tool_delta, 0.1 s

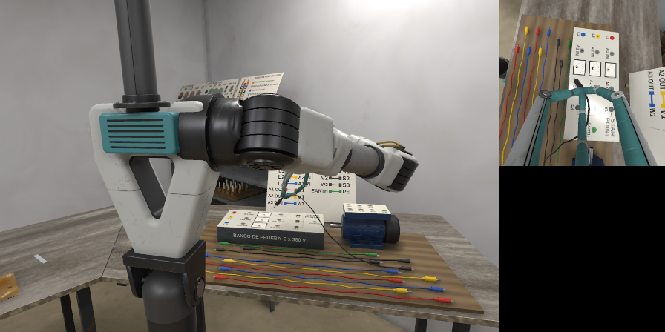R 124 351 1090, -44 89 13, 57 16 80, 0, tips 0 -2 200, 3 4 201, -4 4 201. Base. Camera 1461, -1 21 98, 100 3 0

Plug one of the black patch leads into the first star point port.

R499522481492496476562t500532484i461475475m540476475 B500500500
